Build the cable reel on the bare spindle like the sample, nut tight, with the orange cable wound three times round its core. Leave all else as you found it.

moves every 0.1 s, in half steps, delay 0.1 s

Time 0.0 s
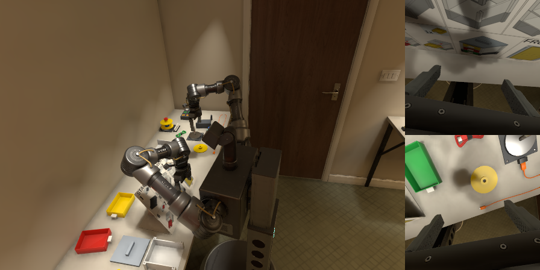C533 R472705599500600500538500592110e534629583 L457731481500600500538500592110e419644435

hold
R500498500 L500498500
R500490500e500490500 L500490500e500490500
R500480500e500480500 L500480500e500480500
R500470498e500470500 L502472498e500472500
R502464498e500464500 L502464498e500464500
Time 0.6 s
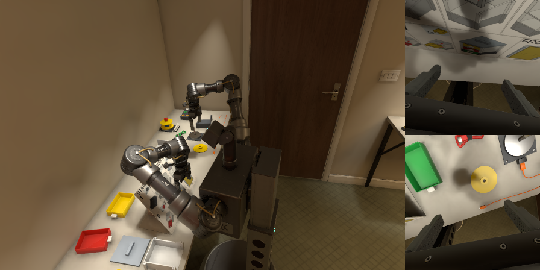C533 R472703599500600500538500592110e534627583 L457729481500600500538500592110e419642435

R500454500e500456500 L500454500e500456498
R500448500e500452498 L500446500e502450498
R500446500e500450496 L500446500e502450496
R500452500e500454498 L500454498e500454498
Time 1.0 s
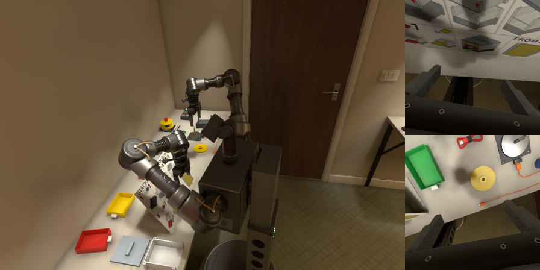C533 R472694599500600500538500592110e534618582 L457720481500600500538500592110e419633435

R500452500e500454498 L500454500e500454498
R500458500e500456500 L500458500e500456500
R500456500e500456500 L500456500e500456500
R500456498e500456500 L500456500e500456500
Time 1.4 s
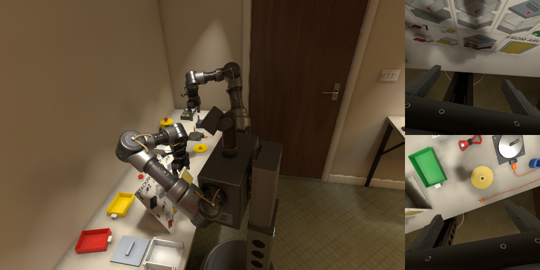C533 R472684599500600500538500592110e534609582 L457710481500600500538500592110e420624434

R500456498e500456502 L500456500e500458500
R500456500e500456500 L500456500e500456500
R500458500e500458502 L500458500e500458500
R500458500e500458502 L500458500e500458500
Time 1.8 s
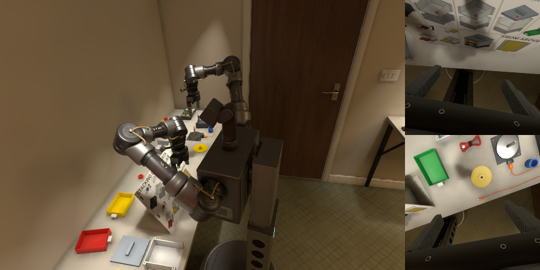C533 R472675599500600500538500592110e534600582 L457701481500600500538500592110e420615434

R500456500e500456500 L500456498e500458500
R500458500e500456500 L500458498e500458500
R500456498e500456500 L500456500e500456500
R500454498e500456500 L500456500e500456500
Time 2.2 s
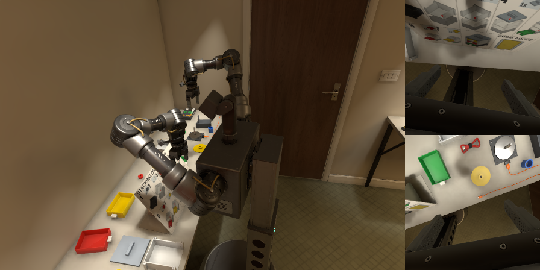C533 R472667599500600500538500592110e534591582 L457692481500600500538500592110e419606434

R500454500e500456500 L500454500e500456500
R500456500e500456500 L500456500e500456500
R500458500e500456500 L500458500e500456500
R500456500e500456500 L500458500e500456500
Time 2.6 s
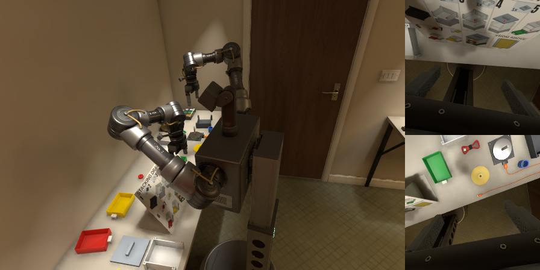C533 R472657599500600500538500592110e534582582 L457683481500600500538500592110e420597434

R500456500e500458500 L500456498e500458500
R500458500e500458502 L500458498e500458500
R502458498e500458502 L500458500e500458500
R500458498e500458500 L500458500e500458502
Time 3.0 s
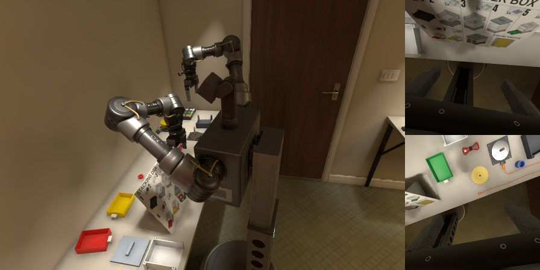C533 R472649599500600500538500592110e534573582 L457674481500600500538500592110e419588434

R500462500e500458502 L500462500e498460502
R500470500e500464506 L500470498e496466506
R500480500e502474506 L500480500e498476504
R500490500 L500490500
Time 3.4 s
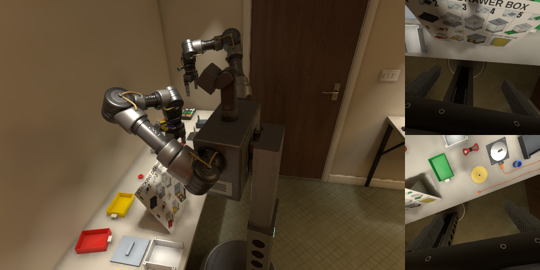C533 R472641599500600500538500592110e534565583 L457667481500600500538500592110e419580435

hold
hold
hold
hold
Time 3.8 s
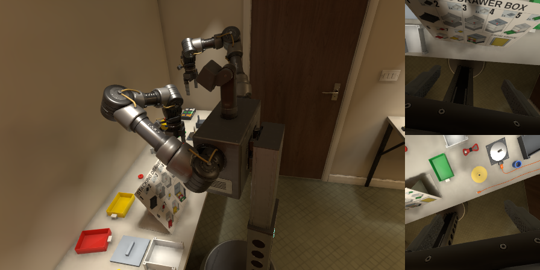C533 R472640599500600500538500592110e534563583 L457665481500600500538500592110e419579435

R502498500
R506500504500502500500
R514502510500504502500
R524504518500506504500
R534506524498506504500
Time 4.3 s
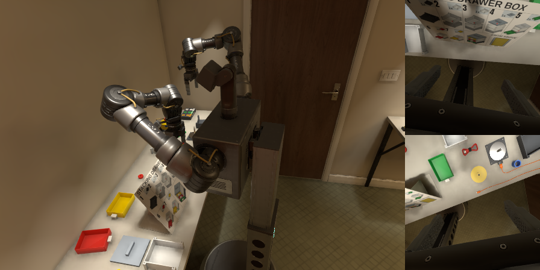C533 R474640600499600500539500592110e535564583 L457665481500600500538500592110e419579435

R542510528498508504500e544510510
R548516532498510506500e552514510
R554524532496512506500e562524516
R560532532494514506500e568534520
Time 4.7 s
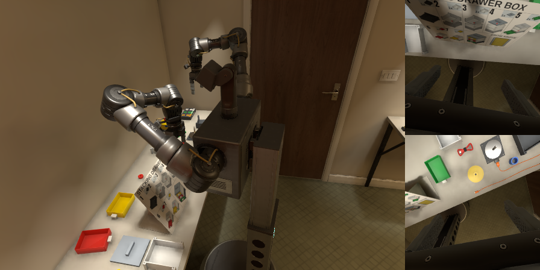C533 R482642605496600499545503589110e544566586 L457665481500600500538500592110e419579435

R564542530494514508500e572542522
R564552524492512508500e574552522
R562564514490510508500e572562524
R554574504486508508500e568572526
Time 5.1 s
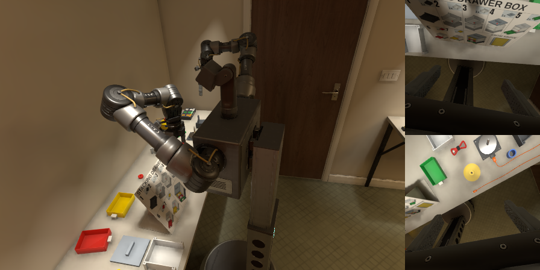C533 R494651611490599494552510585110e559575590 L457665481500600500538500592110e419579435

R544586494484506508500e562582526
R530594482484502510500
R516600468482498510500
R500604452480494510500e524608530
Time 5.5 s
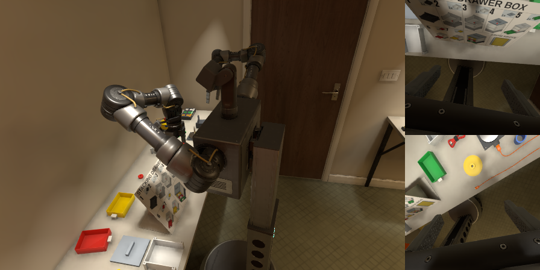C533 R504668610482597484555523581110e573592596 L457665481500600500538500592110e419579435

R484604438480488508500e508612532
R466600424482484510500e492616530
R452592412482478510500e472610528
R438580402484474510500e454602530
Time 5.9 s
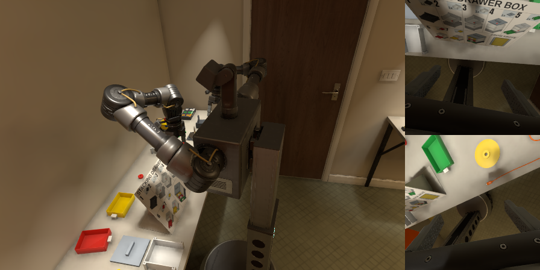C533 R501689599477593470547538580110e575615602 L457665481500600500538500592110e419578435

R432570394488468510500e440596526
R430558386490464510500e422586524
R430544386494460510500e410570518
R432532388498458510500e396546516
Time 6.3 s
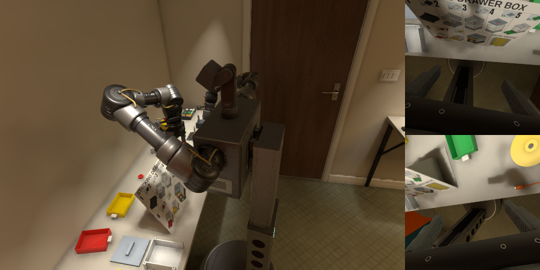C533 R488705577479587456525548584110e563635607 L457665481500600500538500592110e419578435

R440524394502456510500e394534510
R448514402506456510500e388516506
R458508410510456510500e386502500
R466504422514456508500e388484496
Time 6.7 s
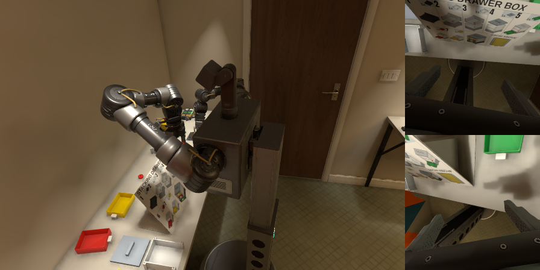C533 R475710556488587452495548587110e541643609 L457665481500600500538500592110e419579435

R474500436518456508500e390470490
R480498452520458508500e394464484
R486496464522460506500e402452480
R492498478524464506500e410446480
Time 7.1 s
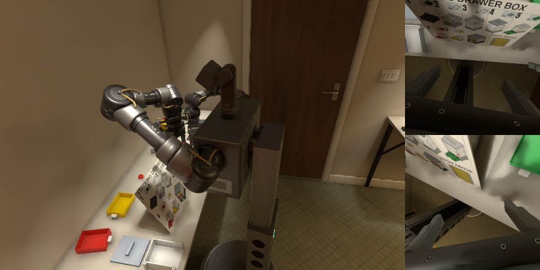C533 R469710542496592460465536586110e518638608 L457665481500600500538500592110e419578435

R494494490524468506500e422440474
R496492500524470506500e432438472 Le500500502
R496492506524474504500e440440470
R498492514524478502500e448444468
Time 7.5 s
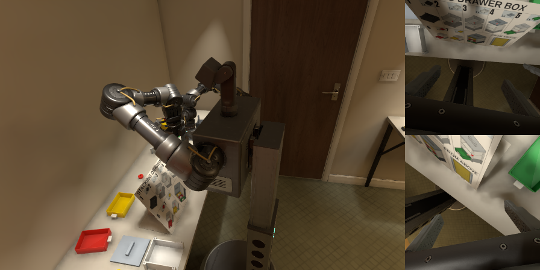C533 R467709539500597476444520580110e502625603 L457665481500600500538500592110e419578436

R498486516522480504500e458444470
R500490518520484502500e468452478
R500492518516486502500e476460480
R498492516514490502500e480466482
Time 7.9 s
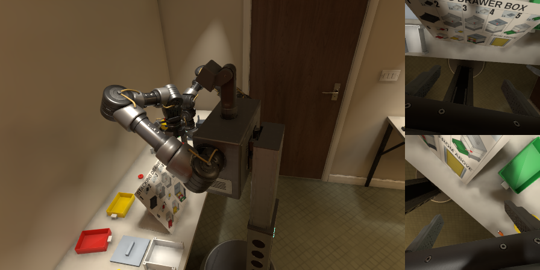C533 R467708542501600492432506573110e493615597 L457665481500600500538500592110e419579435

R498492512510492502500e486474484
R498494508506496500500e490482488
R500498504504498500500
hold
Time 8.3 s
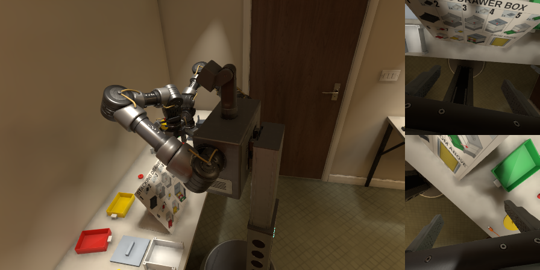C533 R467706545500600499428500569110e490609594 L457665481500600500538500592110e419579435

hold
hold
L486504484500492500460
L468508464500484500460
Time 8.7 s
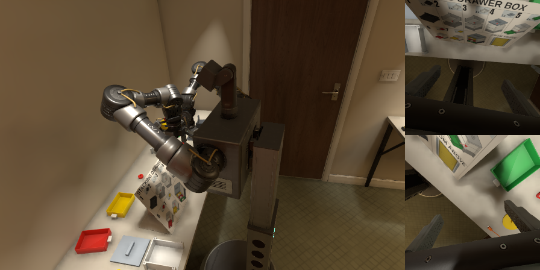C533 R467706545500600500428500569110e489609594 L457665481500600500538500593110e419579435

L448514442500472500460e468500432
R498498498 L434520426500464500460e468494412
L428522416500460500460e464502402
L428524412500458500474e460518396
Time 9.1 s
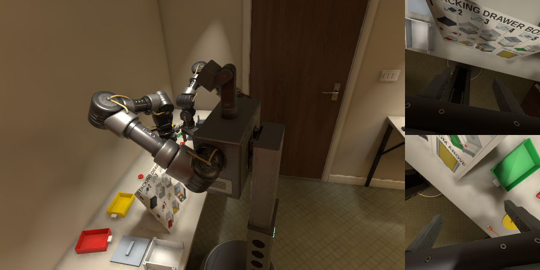C533 R466706545500600500428500569110e489609594 L446669469500600500518500598067e413579423

L428528412500454500500e462530394
L430530412500452500500e470534394
L434532410500452500500e478534394
L436534408498452502500e488524396
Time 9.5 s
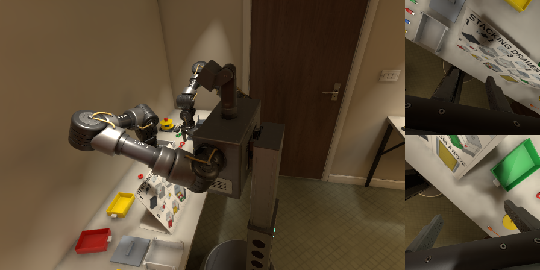C533 R466706545500600500428500569110e489609594 L431675451500600500485500599048e405584401

L442536406498450502500e498518398
L446538408500448500500e504524398
L450542406500452500500
L452546404500458502500
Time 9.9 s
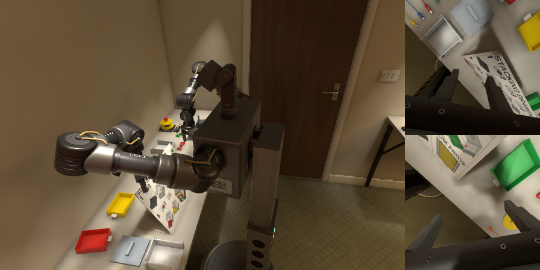C533 R467706545500600500428500569110e489609594 L419682432500600500451500587048e404590379

L458550402500462502500
L464552402500462500500
L474556404498462500500
L482558404498462502500e532554412
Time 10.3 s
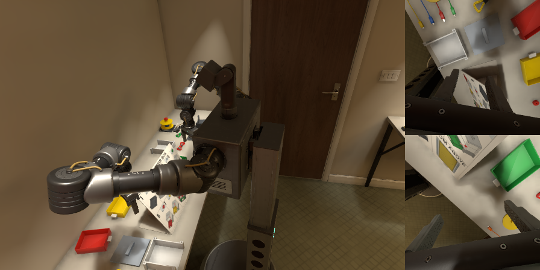C533 R466706545500600500428500569110e489609594 L410693412501600501429500570048e406602357

L490562406500460502500e540556414
L496564408500460500500e546556416
L504570406500460500500e552564420
L510572408500460500500e558562422
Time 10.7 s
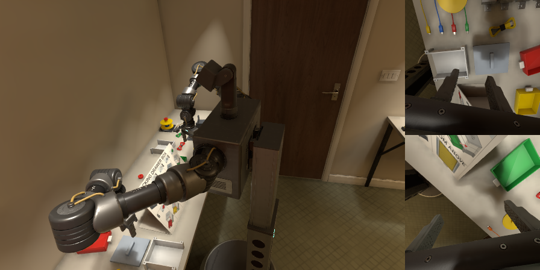C533 R467706545500600500428500569110e489609594 L409706393500600500412500548048e414613339

L514570410500460502500e564560428
L514572410498460502500
L514570412498458500500
L512570412500456500500
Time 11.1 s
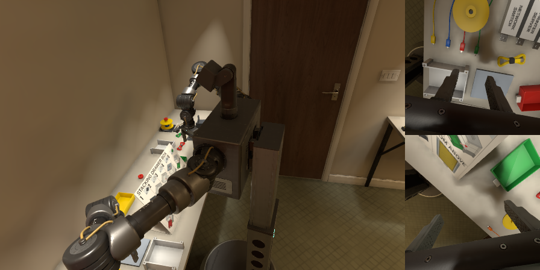C533 R467706545500600500428500569110e489609594 L411721374500600500402500520048e427626323

L510572412500454500500
L506574412500454502500
L500574416500462502500
L496570422500470500500
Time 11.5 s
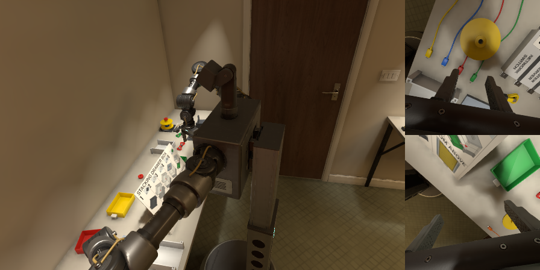C533 R467706545500600500428500569110e489609594 L412736356500600500401500488048e439633314

L492554438500476500500
L490538458500482502500
L492520480500490502500
hold
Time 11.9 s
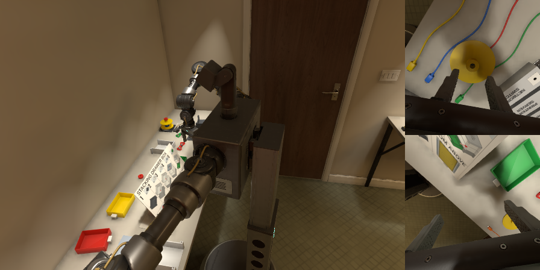C533 R466706545500600500428500569110e489609594 L411747344500600500404500473048e443635312

hold
hold
hold
L502518500
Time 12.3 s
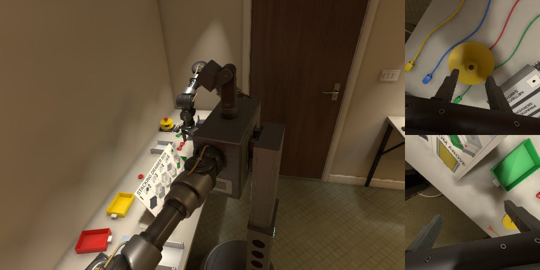C533 R467706545500600500428500569110e489609594 L411747344500600500404500472048e442635312

L504538502
L506554502e472520520
L504556502e474528520
L502552500e480528516
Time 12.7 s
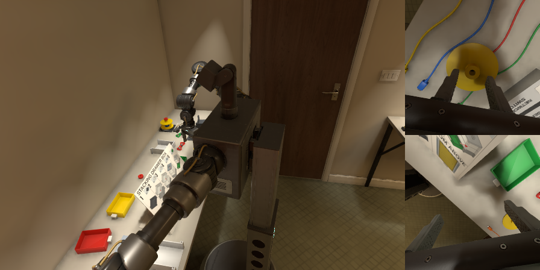C533 R467706545500600500428500569110e489609594 L411755344500600500404500473048e438637315

L500542500e484526514
L500524500e492518508
hold
L500506502500500500500
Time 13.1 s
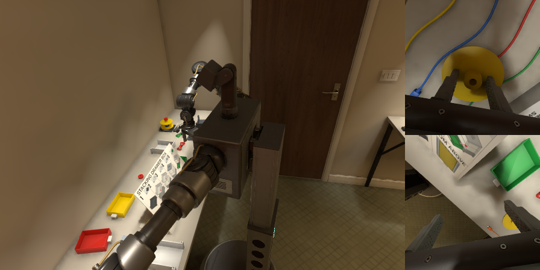C533 R467706545500600500428500569110e489609594 L412762344500600500404500472048e435641317

hold
hold
L500506500500500500460
L500506500500500500460
L500506500500500500460
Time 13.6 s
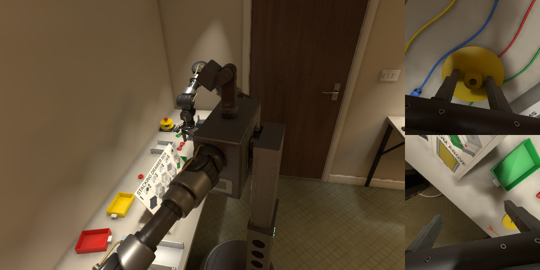C533 R467706545500600500428500569110e489609594 L412762344500600500404500472048e435641317

L500506500500500500460
L500506500500500500469
hold
R492502496 L500494500
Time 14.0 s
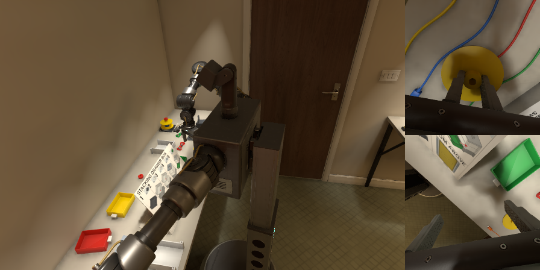C533 R467706545500600500428500569110e489609594 L412762344500600500404500473028e435641317

R476508492 L500474500
R466512488 L498442498
R466512488 L498414500
R474508492 L496398506
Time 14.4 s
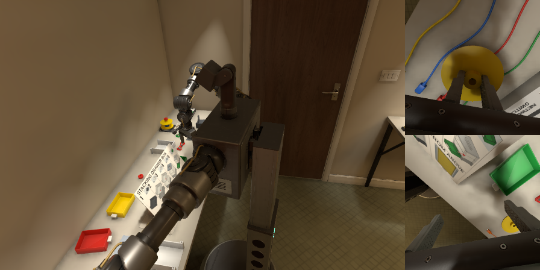C533 R462708544500600500428500569110e486610592 L411754344500600500404500473028e438639315

R488504498 L490396516
L474410536
L452434560
L436460578
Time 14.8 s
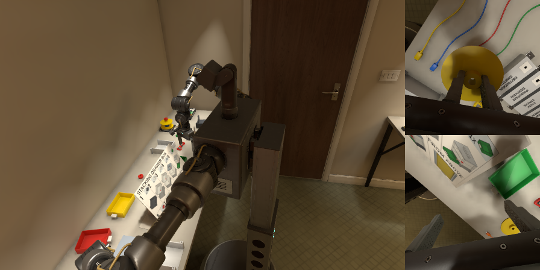C533 R460709543500600500428500569110e484611591 L408735349500600500404500472028e445634311

L430480586
L428492588e408500566
L430496588
L430496588
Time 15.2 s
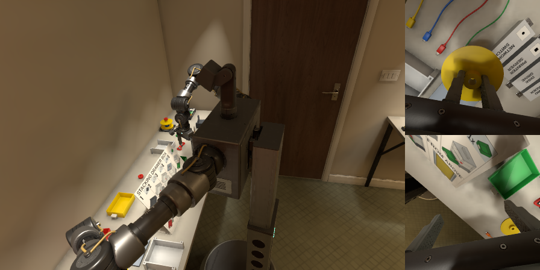C533 R459709543500600500428500569110e484611591 L394731367501600500404500473028e429635322

L432496588
L430496588
L430498588
L432498586
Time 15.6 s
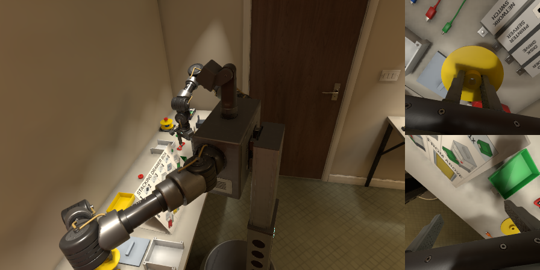C533 R459709543500600500428500569110e484611591 L380730385501600500404501472028e413635338

L436496582e448500588
L444496572e458498580
L458496554e470500562
L474498534e484502538
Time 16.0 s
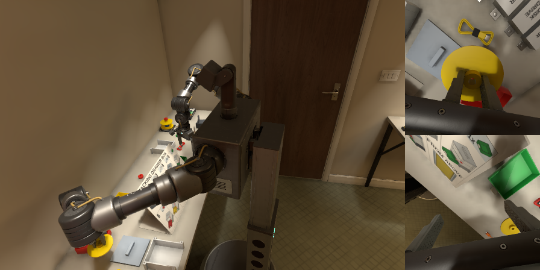C533 R459709543500600500428500569110e484611591 L367730401501600500404500472028e402636356

Le494498516
L498500502
hold
hold
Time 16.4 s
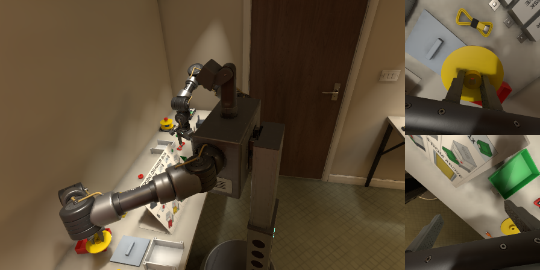C533 R459709543500600500428500569110e484611591 L365730404500600500404500472028e400636361

hold
R500500500 B500500496
B500500490
B500500482
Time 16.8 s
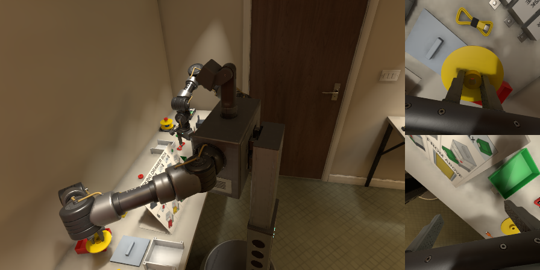C533 R460709544500600500428500570110e484611591 L364730405500600500404500473028e400636362

B500500475
B500500467
R502500504 L500498504 B500500461
B500500455
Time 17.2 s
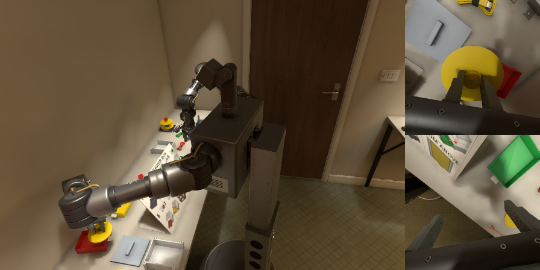C533 R468709549500600500434500575110e494611594 L361730419500600500402500481028e394636371

B500500449
R502500500 B500500443
B500500439
B500500433
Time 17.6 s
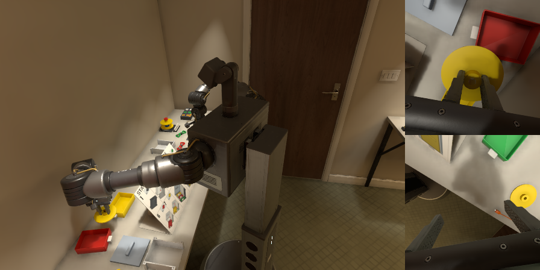C533 R485709558500600500447500585110e517611598 L359730446500600500400500497028e384636393

R502500500 L502498502 B500500428
B500500425
L502498502 B500500422
B500500419
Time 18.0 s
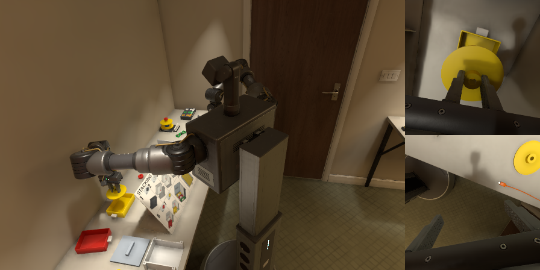C533 R510709565500600500467500594110e549611597 L362730484500600500402500519028e375636425

R502500500 B500500418
B500500417
B500500415
B500500415
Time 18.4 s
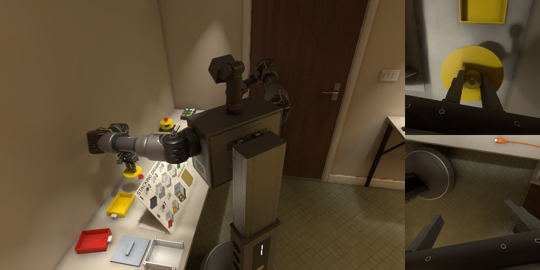C533 R539709566500600500491500600110e585611588 L376730524500600500410500543028e374636464

B500500416
B500500418
B500500419
B500500423
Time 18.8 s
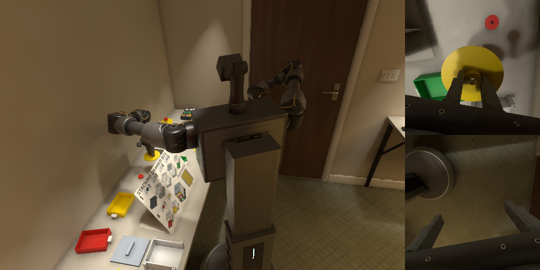C533 R569709560500600500517500599110e618611569 L400730560500600500423500564028e383636503

B500500425
B500500430
B500500434
B500500439
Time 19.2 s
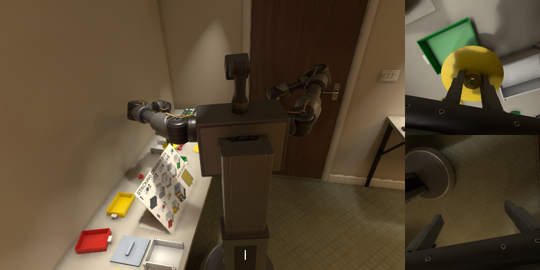C533 R592709548500600500538500592110e643611546 L428730586500600500439500579028e399636534

L498500498 B500500444
B500500451
R498498500 B500500457
B500500463
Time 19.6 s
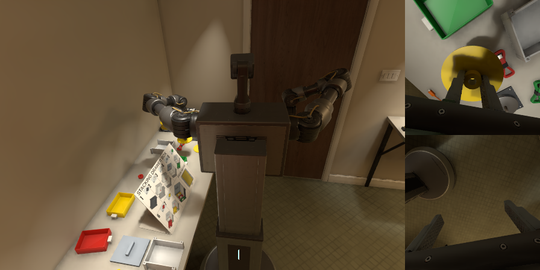C533 R608709537500600500553500585110e658611525 L451730600500600500453500588028e416636555

L498500500 B500500469
R498500500 B500500477
L498500498 B500500484
R498500502 L496500498 B500500491
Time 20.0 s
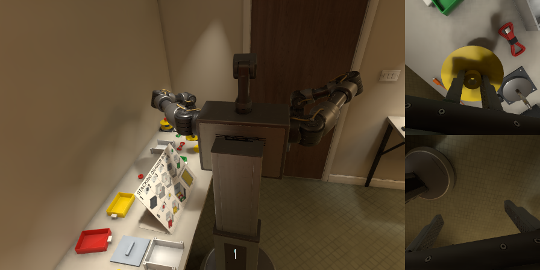C533 R615709530500600500560500580110e664611513 L465730607500600500461500592028e426636566

B501500497
R498500500 B506500500
B514500501
B522500501
